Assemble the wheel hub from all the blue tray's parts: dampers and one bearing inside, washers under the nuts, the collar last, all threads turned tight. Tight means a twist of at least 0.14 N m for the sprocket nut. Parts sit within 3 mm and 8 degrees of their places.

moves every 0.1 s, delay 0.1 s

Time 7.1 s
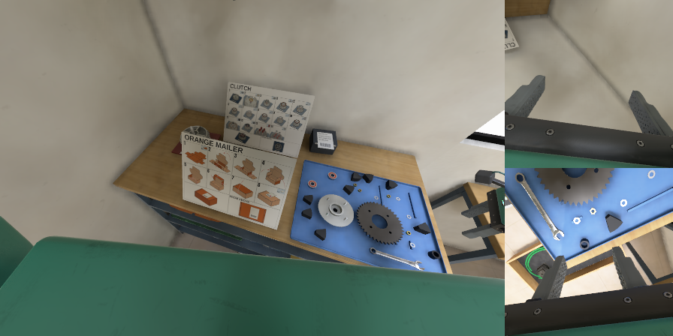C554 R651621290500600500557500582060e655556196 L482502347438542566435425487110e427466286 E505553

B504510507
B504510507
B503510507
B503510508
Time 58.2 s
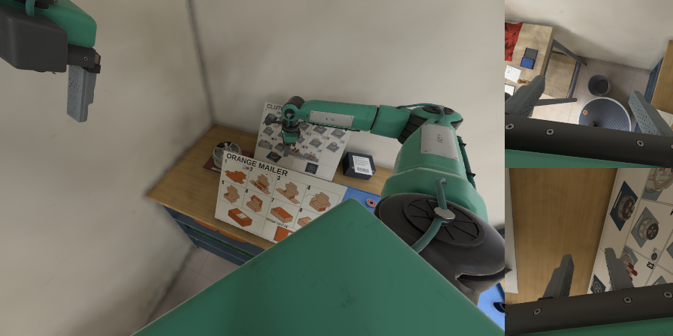C549 R539635391499600500502500600042e614567341 L435527287444580479525541588110e400472233 E470549

R561499471500501500500
R561499472500502500500
R562499472
R561499472499501500500
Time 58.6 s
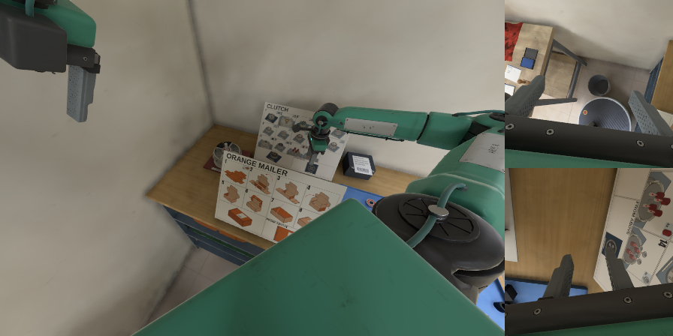C549 R569636378500600501505499600042e636558317 L435527287444580479525541588110e399472233 E470549

R561499472499501500500e527483449
R561499472500502500500
R561498472500502500500
R562498471
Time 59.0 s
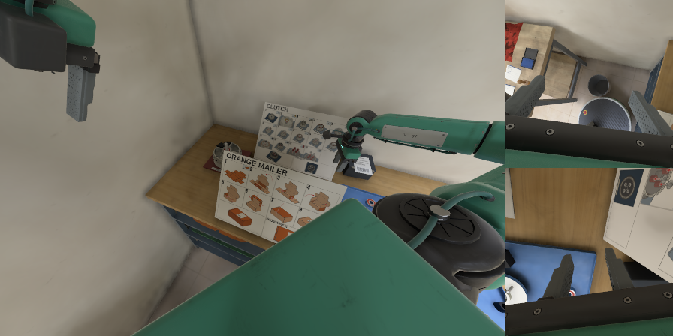C549 R592636368499600500507500600042e644552300 L435526287444580479525541588110e399472233 E470549

R562499472500501499500e510485453
R561499472500502499500e507487455
R561498472500502500500e504489459
R561499472e502489462
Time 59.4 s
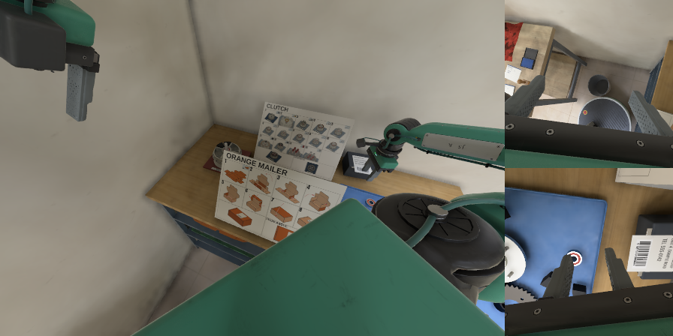C549 R618635357500600500509500600042e649544279 L435526287444580479525541588110e399472234 E470549

R561500472500501500500e501494464
R559507472500502499500e500497472
R556518474e500501482
R545532479500501500500e501507495
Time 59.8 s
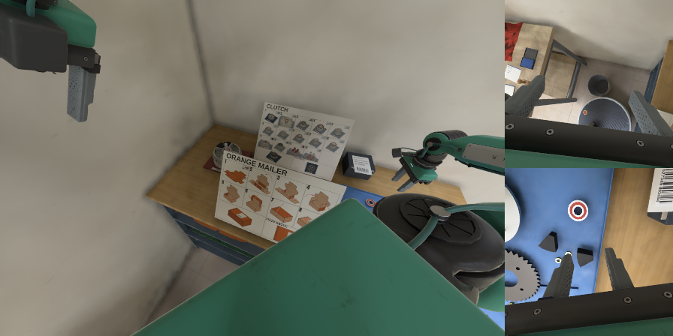C549 R647640345500600500511500599042e649542262 L435527288444580479525540588110e399472234 E470549

R530544485e502513508
R515543492e502514515
R506531496e501510514
R501516498500500499500e501508509
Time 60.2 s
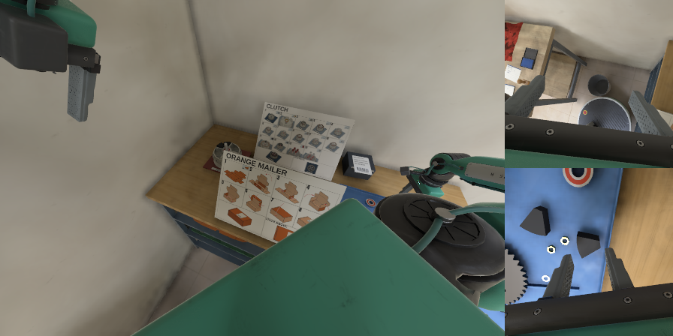C549 R656656341499600500512500599042e650546265 L435526288444580479525541588110e399472234 E470549

Re500503504
R499499499
hold
hold
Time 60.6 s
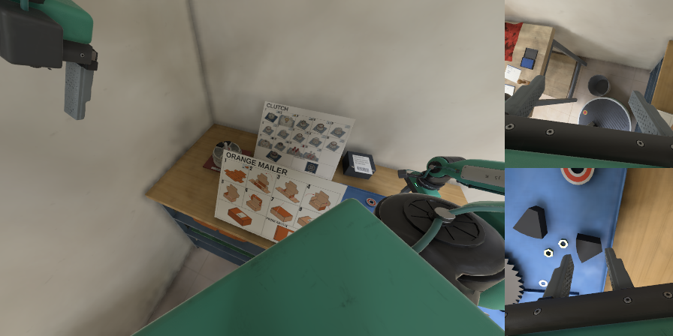C549 R656657341500600500512500599042e650546266 L435526287444580479525540588110e399472234 E470549

hold
hold
R499499500
hold
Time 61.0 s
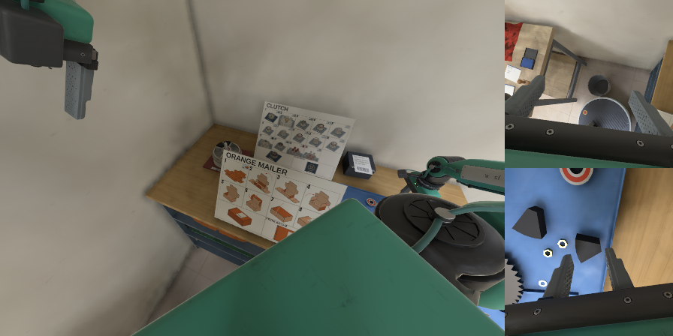C549 R656657341500600500512500599042e650546266 L435526288444580479525541588110e399472234 E470549

R499499500
hold
hold
R500502498500500500505
R500506498
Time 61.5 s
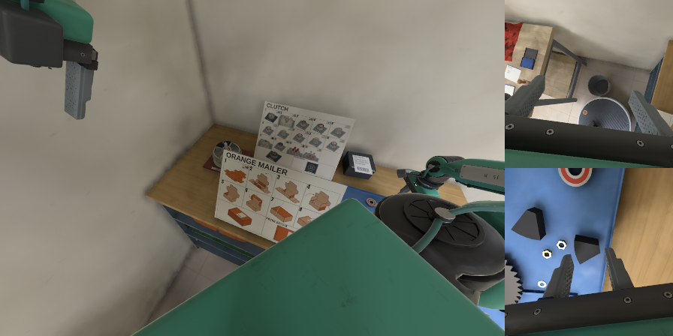C549 R656658341500600500512500599042e650546267 L435526288444580479525541588110e399472234 E470549

R499509498
R499511497
R500509498
R500506499
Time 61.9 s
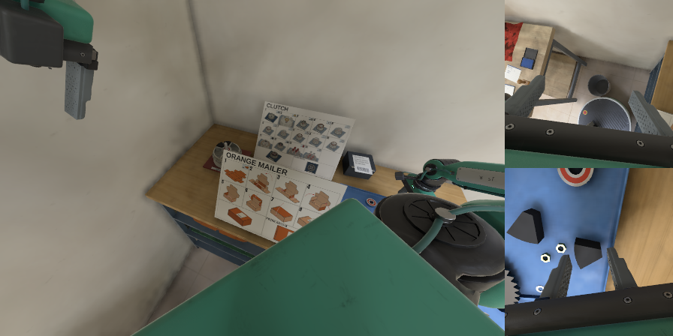C549 R656662341500600500512500599047e650548269 L435526288444580479525541588110e399472234 E470549

R499503498
hold
hold
R500498499
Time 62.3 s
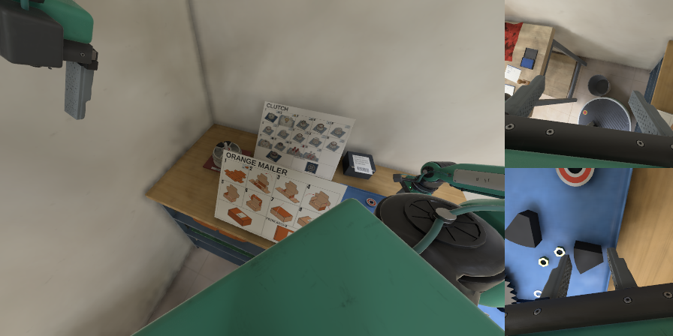C549 R656664341500600500512500599047e650548270 L435526288444580479525541588110e399472234 E470549

hold
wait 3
R500498498
hold
hold
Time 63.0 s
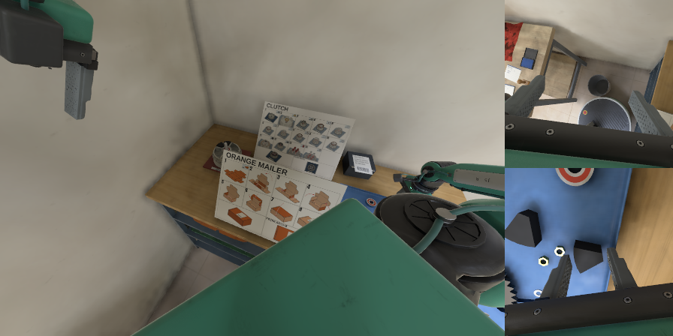C549 R656663341500600500512500599047e650548270 L435526288444580479525541588110e399472234 E470549

hold
R499499499500500500483
hold
hold
R500499499500500500492
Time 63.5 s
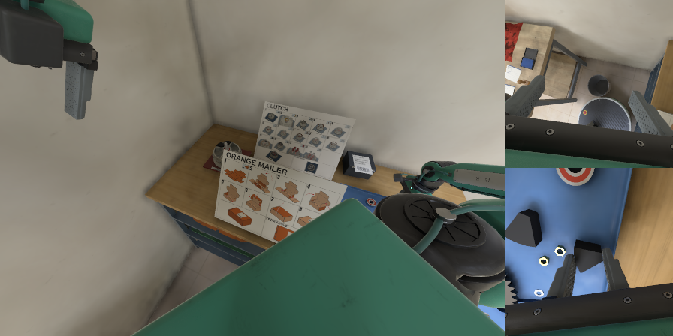C549 R656663341500600500512500599034e650548270 L435526288444580479525541588110e399472234 E470549

R500496499
R500491499
R500480498501500500504e500495488
R499465498e500492482
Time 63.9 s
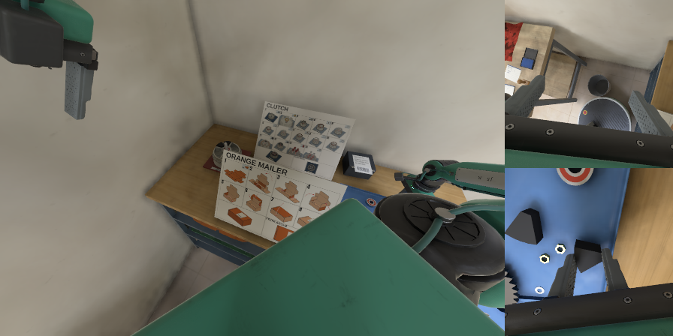C549 R656661341500600500512500599033e650547269 L435526288444580479525541588110e399472233 E470549

R494452501500502500500e499488481
R486443504500504500500e498485483
R475445508500506500500
R462454512500508500500
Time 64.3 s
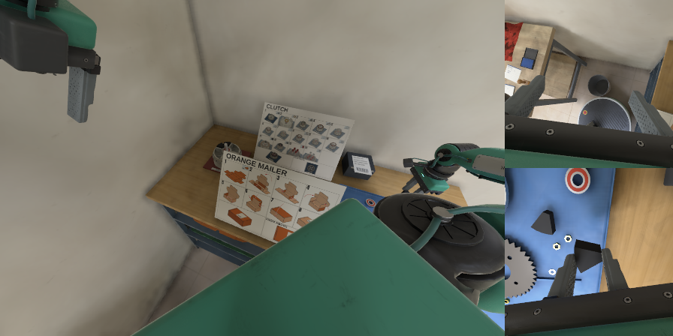C549 R650639343500600500517500599034e649541260 L435527288444580479525540588110e399472234 E470549

R450468517500511500500
R442482520500512500500e500500522
R439492520500513501500e501507527
R439497520500513501500e500508534
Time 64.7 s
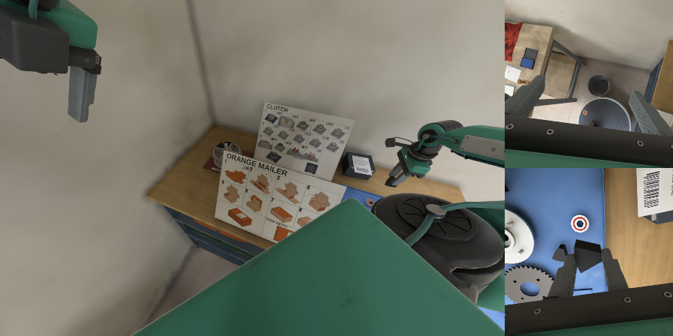C549 R631630350501600500531500595034e649538264 L435527288444580479525541588110e399472234 E470549

R438498520500513501500e499510539
R439499520500513500500e497512543
R438499521501513500500e495516546
R438500520501513500500e492518548
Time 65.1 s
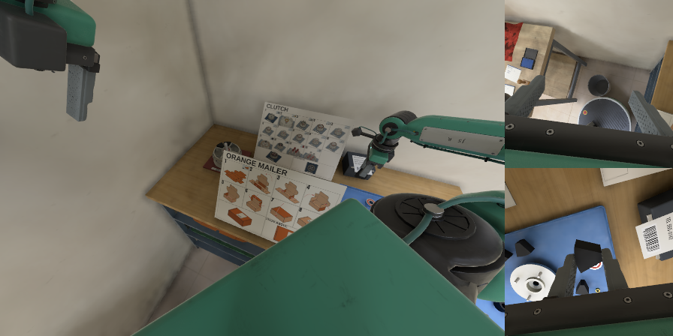C549 R605629359500600499549500587034e648542280 L435526287444580479525541588110e399472234 E470549

R438499520500513500500e488520552
R439499519500513500500e485521551
R439498520501513501500
R439499520501513501500
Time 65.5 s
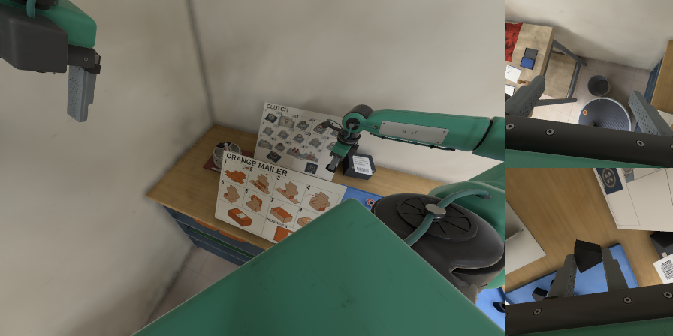C549 R578629368500600500565500576034e644551301 L435527287444580479525541588110e399472234 E470549

R439499520500513500500
R439499520500513500500
R439499520501513500500
R439499520501513500500e459517547
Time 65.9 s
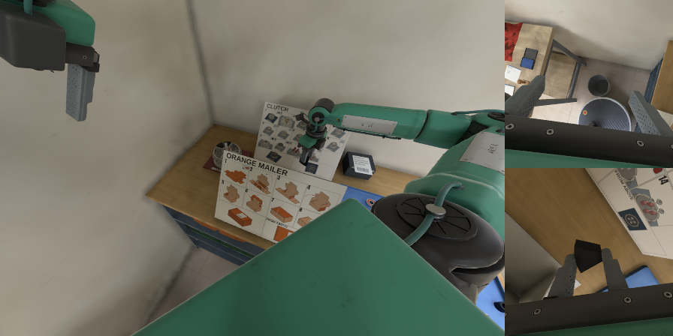C549 R549629378500600500580500560034e628563328 L435526287444580479525541588110e399472233 E470549

R439499520500512500500
R439498520500512500500
R439499519501513500500
R439499520501513500500
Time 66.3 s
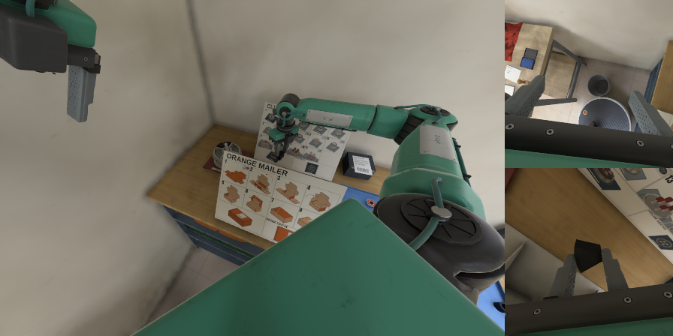C549 R526630386500600499588500547034e612568342 L435527287444580479525540588110e400472233 E470549

R439498520501513500500
R439498520501513500500e442506527
R439498520501513501500
R440498520501512501500
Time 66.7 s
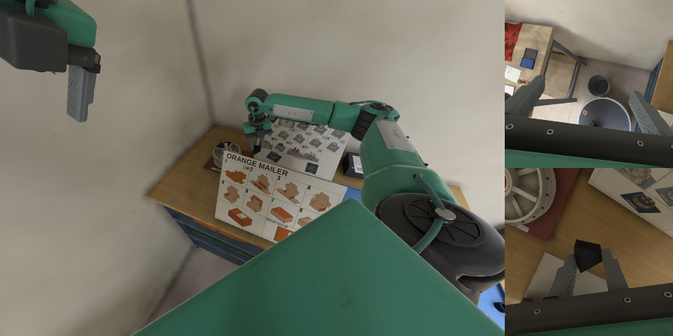C549 R500629395500600499596500528034e588572356 L435527287444580479525541588110e400472233 E470549

R440499520501512500500
R440499520501512500500
R439499520501511500500
R440501520501509500500
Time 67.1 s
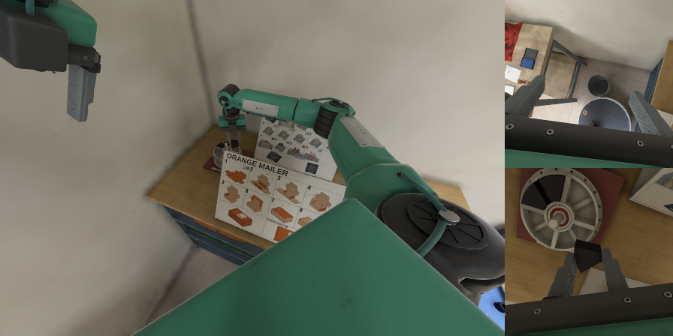C549 R474629404500600499599500511034e562574362 L436526287444580479525541588110e400472233 E470549

R447511517502506500500
R462526513502503501500
R479533507
R494527503
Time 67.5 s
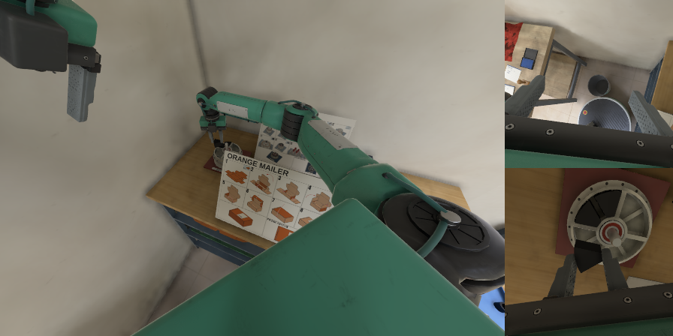C549 R454637410500600499600500502034e536575361 L436527287444580479525540588110e401472233 E470549

R501516501
R503506500500500500500
hold
hold
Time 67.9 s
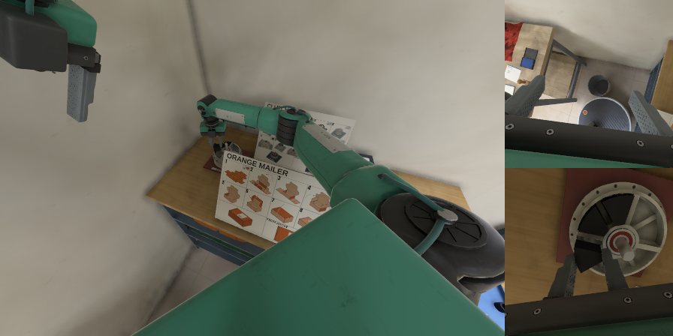C549 R453643411500600500600500503034e532579360 L436526287444580479525540588110e400472233 E470549

hold
hold
hold
R501498497
hold
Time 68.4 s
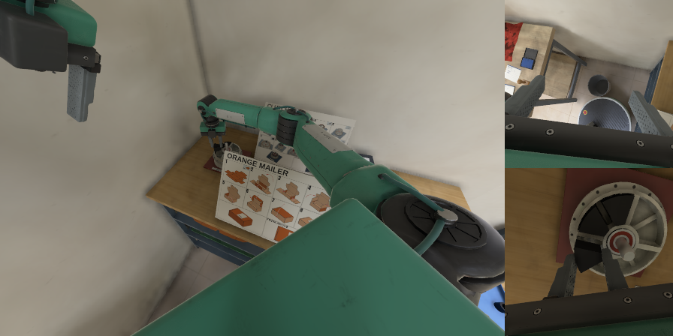C549 R453643411500600500600500503034e532579360 L436526287444580479525540588110e401472233 E470549

hold
hold
R500503500
R501507501
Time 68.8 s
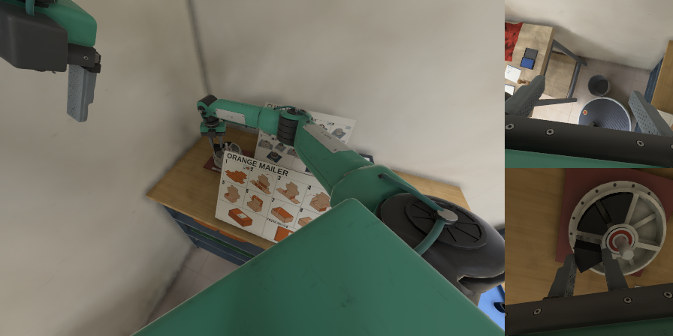C549 R454643411500600500600500503034e532579360 L436526287444580479525540588110e400472233 E470549

R501510501
R501510500
R501510499
R500508499
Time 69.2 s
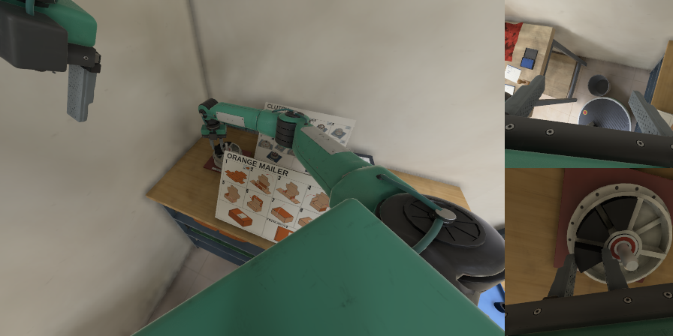C549 R454649411500600500600500502034e531581359 L436526287444580479525540588110e400472233 E470549

R500504499
hold
hold
R500499499500500500510
R500499499500500500508
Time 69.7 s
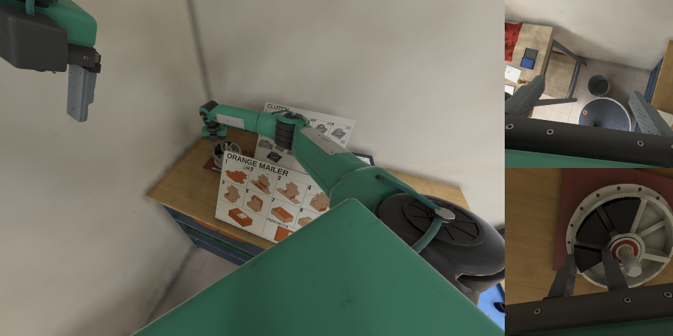C549 R454650412500600500600500503034e531582359 L436526287444580479525540588110e401472233 E470549

hold
hold
hold
R501498498
R501494498
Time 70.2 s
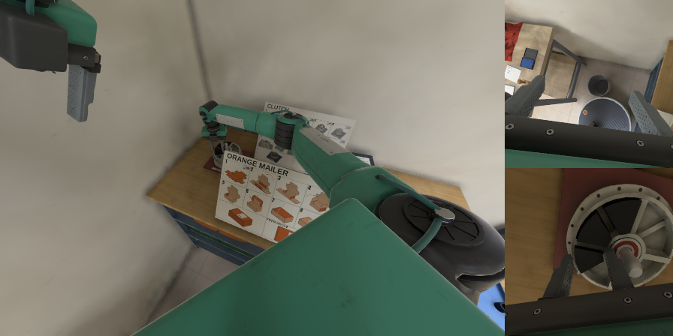C549 R454650412500600500600500503042e530582359 L436527287444580479525540588110e400472233 E470549

R500487499
R504475497
R511462493500501500500
R527464486500502500500
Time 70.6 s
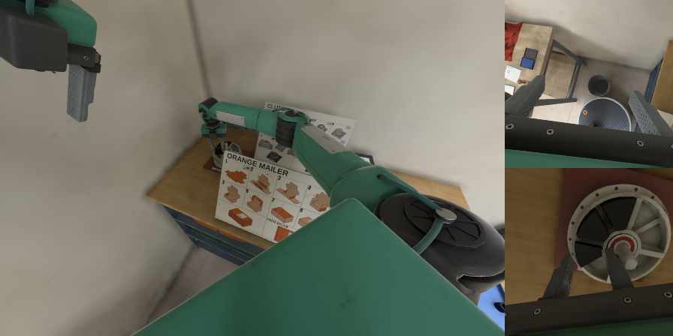C549 R454645411500600500600500503042e532580360 L436527287444580479525540588110e401472233 E470549

R546480478500503500500
R559494472500504500500
R563500470499506500500
R562500470499507500500
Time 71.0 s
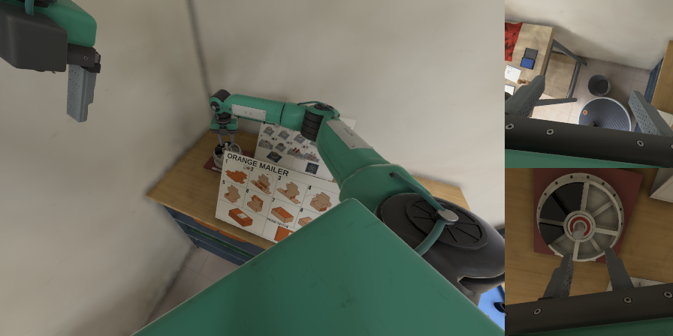C549 R474635402500600501600500497042e563577362 L436526287444580479525540588110e400472233 E470549

R561500469499507500500
R560500469499507500500
R561500469499507499500
R562499470499507499500e560489475
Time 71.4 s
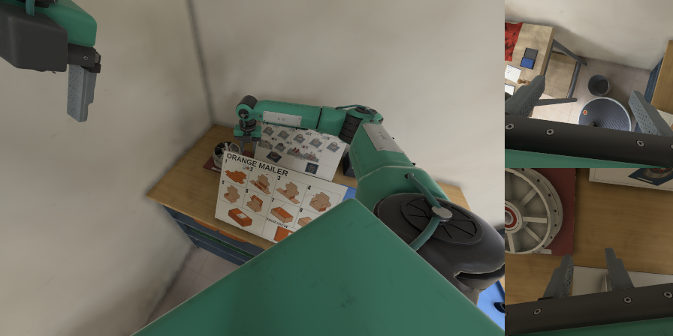C549 R497635392499600501599501488042e584576357 L436527287444580479525541588110e400472233 E470549

R562499470499508500500
R562499470499508500500
R561500469499507500500
R561499470499507500500
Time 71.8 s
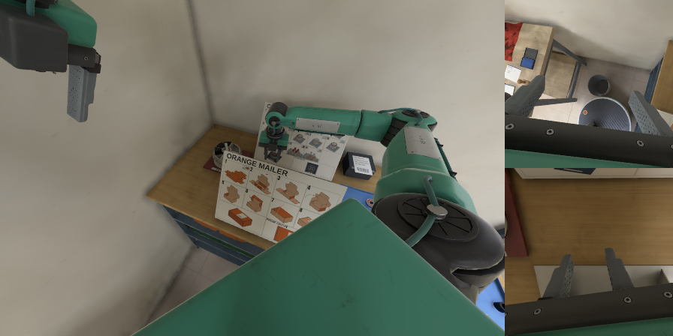C549 R523635380500600500597500477042e609571344 L435527287444580479525541588110e400472233 E470549

R560499470500507499500
R560499470500507499500
R560499470499507500500
R561499471499507500500
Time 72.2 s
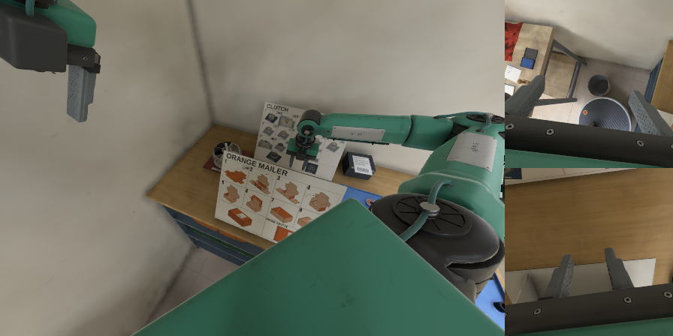C549 R552636366500600500594500466042e635559319 L435527287444580479525541588110e399472233 E470549

R561498470500507500500
R560498470500507500500e525471441
R560499470500507500500
R559499471500507500500
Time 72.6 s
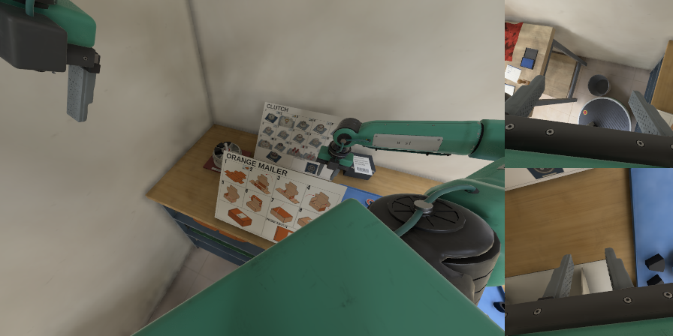C549 R575635356500600500591500458042e644548300 L435526287444580479525541588110e399472233 E470549

R560498471499507499500
R560499470499507499500e505475447
R560499470500507500500e501479448
R560499471500507500500e498482453
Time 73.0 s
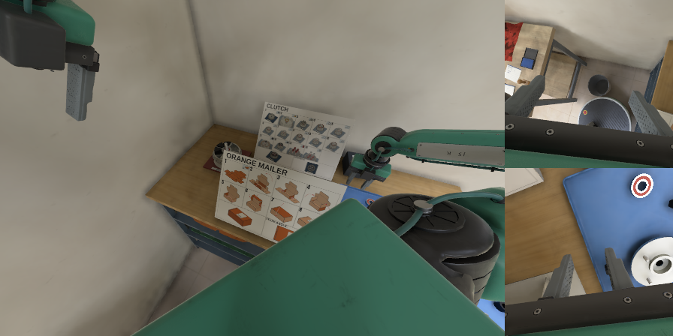C549 R604636342500600500585500447042e648534270 L435527287444580479525540588110e399472234 E470549

R561500470500507499500e496485456
R558507471500507499500e496491465
R554520473500506500500e498498478
R543533479500505500500e501506495
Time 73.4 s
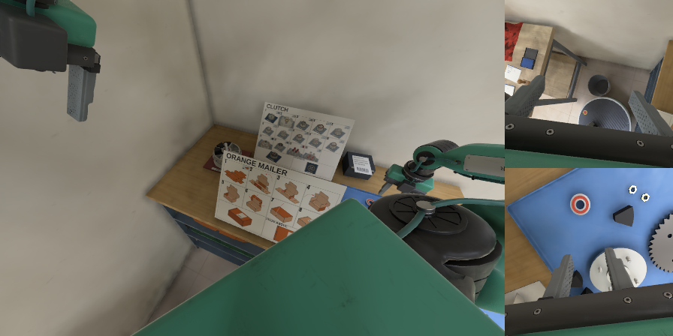C549 R627637332500600500580500440042e646530257 L435527288444580479525540588110e399472234 E470549

R529544485e505516508
R515543492500502499500
R506530497
R501516498
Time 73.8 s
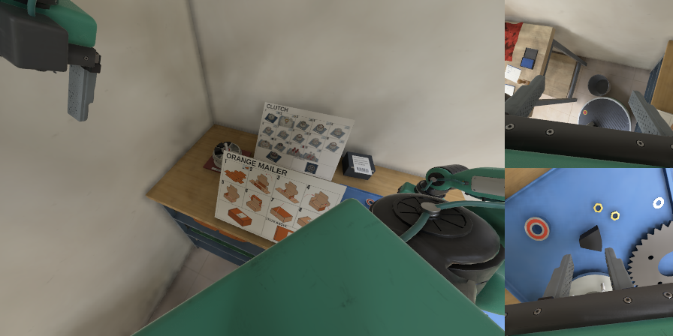C549 R641654326499600500576500436042e648535258 L435527288444580479525540588110e399472234 E470549

R499505498
hold
hold
hold
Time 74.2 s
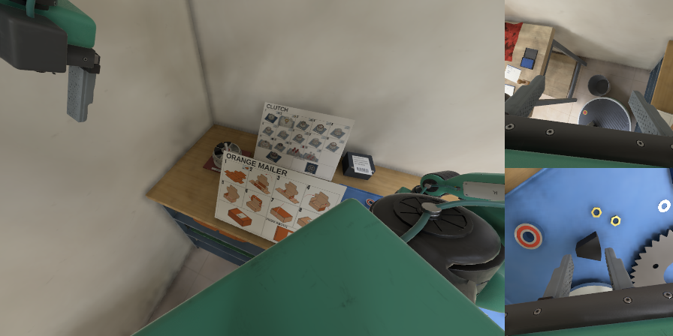C549 R641659325500600500576500435042e648536261 L435527288444580479525540588110e399472234 E470549

hold
hold
R499499500
hold
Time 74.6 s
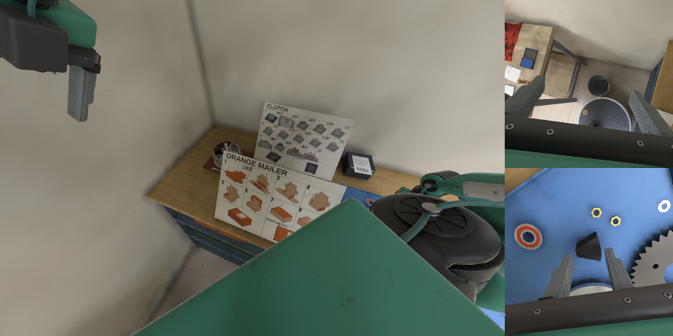C549 R641659325500600500576500435042e648536261 L435527288444580479525541588110e399472234 E470549

R499499500
hold
hold
R500502498500500500505
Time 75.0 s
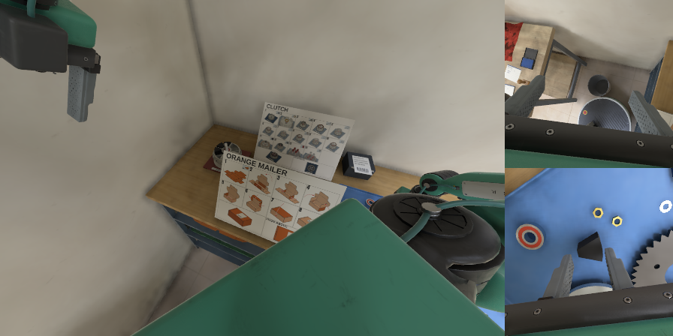C549 R641659326500600500576500435042e648536261 L435527288444580479525541588110e399472234 E470549

R500506498
R499510498
R499511498
R500509498
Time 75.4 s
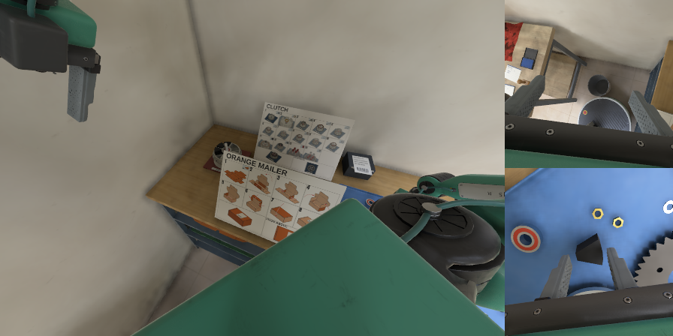C549 R641662326500600500576500435047e648537263 L435527288444580479525540588110e399472234 E470549

R500506498
hold
R500500499
hold
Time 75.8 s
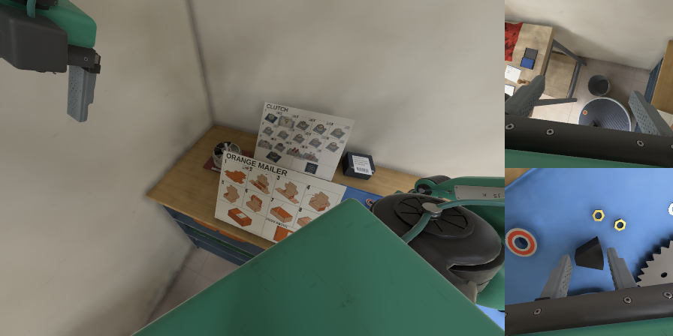C549 R641665326500600500576500435047e649539265 L435527288444580479525540588110e399472234 E470549

hold
R499499498500500500483
hold
hold
R500499499500500500492
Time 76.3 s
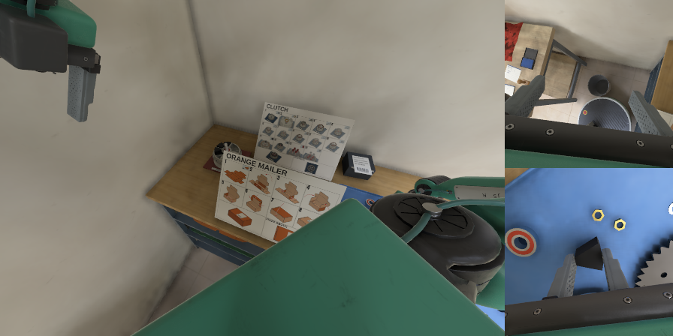C549 R641665325500600500576500435034e649539265 L435527288444580479525540588110e399472234 E470549

R500498499
R500493499e500500494
R499485499501500500504e499497489
R499471499e497489483
R497457500500499500500e495483478
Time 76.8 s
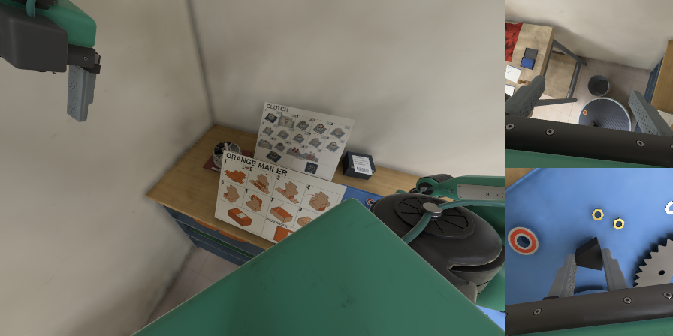C549 R641660325500600500576500435033e648536260 L435527288444580479525541588110e399472234 E470549

R488449505500497500500e494482480
R477448512500494500500e495484488
R463459520500490500500e498491504
R452475526500487501500e502501520
